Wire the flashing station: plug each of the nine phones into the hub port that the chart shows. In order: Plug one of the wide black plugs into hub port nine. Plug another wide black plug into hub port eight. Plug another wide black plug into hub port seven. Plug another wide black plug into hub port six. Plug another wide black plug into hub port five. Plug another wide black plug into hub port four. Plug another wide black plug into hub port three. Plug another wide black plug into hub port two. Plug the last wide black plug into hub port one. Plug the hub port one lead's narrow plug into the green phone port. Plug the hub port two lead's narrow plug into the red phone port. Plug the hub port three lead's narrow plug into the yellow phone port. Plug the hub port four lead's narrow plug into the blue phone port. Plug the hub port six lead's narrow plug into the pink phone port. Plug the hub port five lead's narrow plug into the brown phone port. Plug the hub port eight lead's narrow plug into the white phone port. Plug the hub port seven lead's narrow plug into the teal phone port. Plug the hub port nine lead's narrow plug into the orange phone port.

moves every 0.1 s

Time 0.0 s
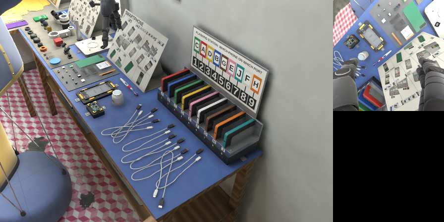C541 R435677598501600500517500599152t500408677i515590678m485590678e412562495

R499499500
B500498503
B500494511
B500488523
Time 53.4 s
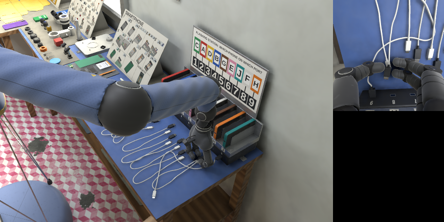C541 R533744460498600499451500587017t500480658i515519660m485519660e474608385

hold
Rt500505500i500495500m500495500
Rm500495500
Ri500495500m500495500
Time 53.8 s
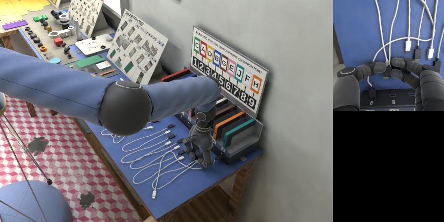C541 R533744460498600499451500587009t500483659i515515660m485515661e474608385

Rt500499500i500495500m500500499
Ri500495500m500500499
Ri500495500
Ri500495500
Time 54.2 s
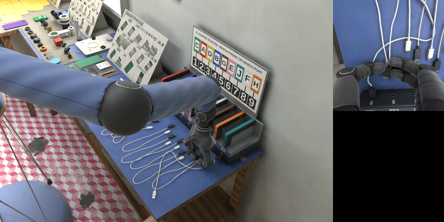C541 R533744460498600499451500587008t500482659i515510660m485515660e474608386

Rt500503499i500499499m500498499
Rt500504498i500499498m500497499
Rt500504498
Ri500499499m500497499
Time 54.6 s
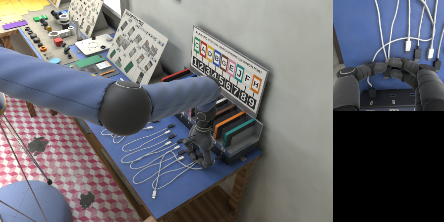C541 R533744460498600499451500587006t500483658i515509659m485515660e474608386

Rt500504499
Ri500498499m500496498
Rt500505498
Ri500497499m500495498
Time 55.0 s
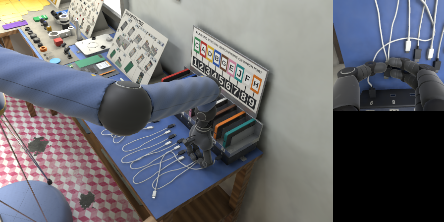C541 R533744460498600499451500587005t500484659i515509659m485515660e474608385

R499497501t500506497m500494498
R500492502501497499500i500496499
R502489504502493498500
R504490506502489497500t500506497m500493497
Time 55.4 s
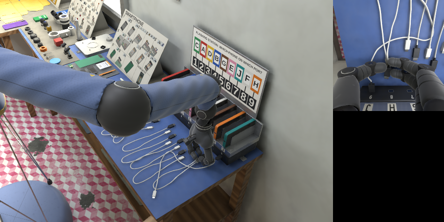C541 R534742461500600500448499585004t500484659i515508659m485515661e473607384

R505495508502486496500i500497498
R505498509503485495500t500507497
R505498507503486495500t500508496i500496498m500492497
R502498504502492497500i500495497m500491496
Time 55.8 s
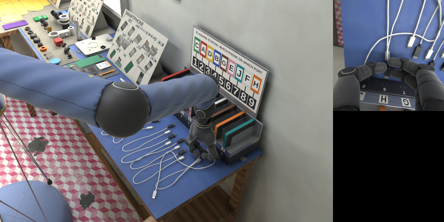C541 R537741465505600505430500571004t500485659i515507659m485515661e473607383

Rt500509495
Rm500490496e501499503
R499498500
hold
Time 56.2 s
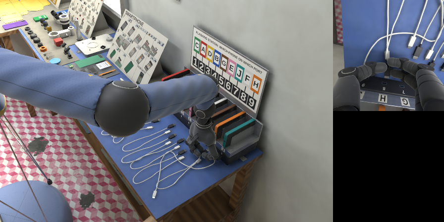C541 R537741465506600505430500571003t500485659i515506659m485515661e473606383

hold
R494501505499499502500t500508495i500496498
R490504510498498503500t500505497i500501501m500492496
R491507511498498502500m500493497
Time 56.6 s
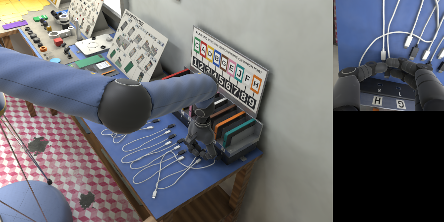C541 R535742467503600504429500570001t500485659i515503657m485516662e474606386

R494507506498498501500
R496504502
hold
R499499500
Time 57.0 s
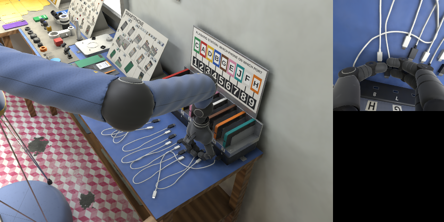C541 R534745468502600502427500569002t500485659i515505658m485516662e475607388

hold
hold
Rt500502498i500504501m500495497
Rt500497499i500510502m500500498
Rt500493500i500514502m500504498
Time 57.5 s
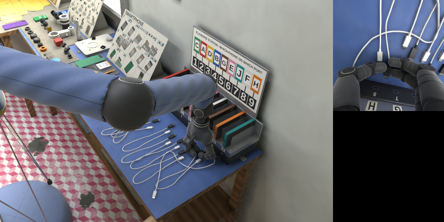C541 R534745468502600502427500569007t500484659i515510659m485515660e475607388

Ri500512501m500505499
Rt500496500
hold
hold
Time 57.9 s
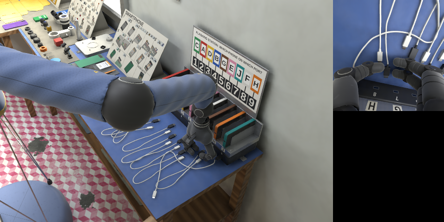C541 R534745468502600502427500569019t500479659i515520660m485520660e475607388

R498498500500501500500
R498499501500505500500
R498500502500508500500
R498502503500510500500
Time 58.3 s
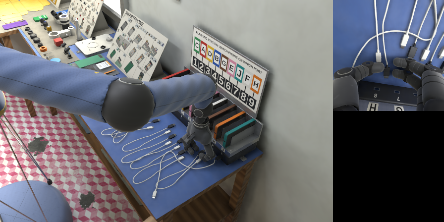C541 R534746469502600502433500574019t500478658i515520660m485520660e475608388

R498502502500509500500
R498501501500506500500
hold
hold
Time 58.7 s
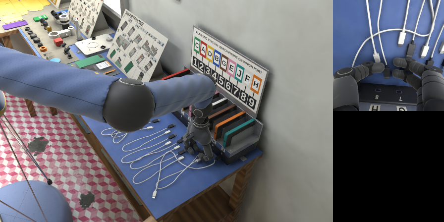C541 R534746469503600502439500579018t500479658i515520660m485520660e475609389

R500497499500495500500
R503495498500490500500t500499501e502496503
R503496500
R502497502500497500500
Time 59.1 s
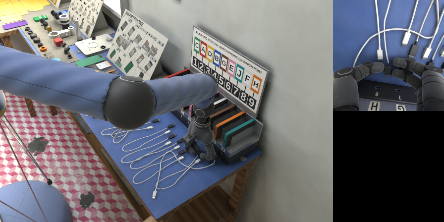C541 R535745469502600502432500573019t500478659i515520660m485520660e476607390

hold
hold
hold
R499499500
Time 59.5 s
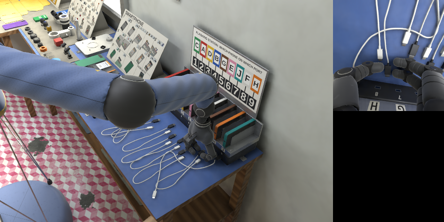C541 R535746469502600502432500573019t500478659i515520660m485520660e476607390

R499501500
R499503501
hold
R499498500
hold
Rt500501500
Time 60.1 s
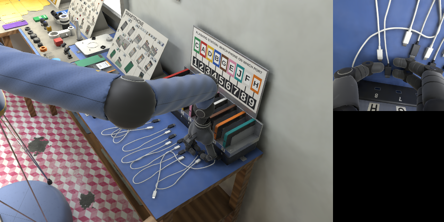C541 R535746469502600502432500573019t500478659i515520660m485520660e476608390

hold
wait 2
R498498499500498500500
R497498498500497500500t500499500
R497499498
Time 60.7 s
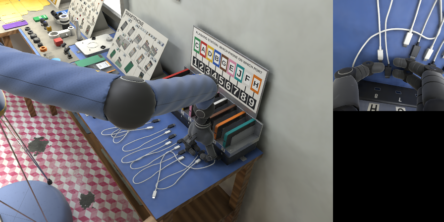C541 R535746469502600502430500571018t500479658i515520660m485520660e476608390

R497499499500499500500
hold
hold
hold
Rt500505500i500496500m500495500
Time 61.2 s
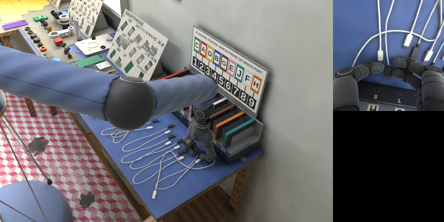C541 R534747468502600502429500571019t500478658i515520660m485520660e476608390

R499499500
Ri500496500m500495500
Rt500503501i500496501m500495500
Rt500498501i500496501m500500499
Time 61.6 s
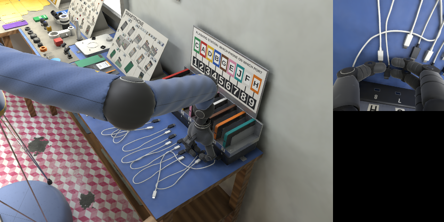C541 R535746468502600502429500571009t500483659i515515660m485516661e476608390

Ri500495500
Ri500495500m500501499
R499500500i500495500
Rt500501500i500499500
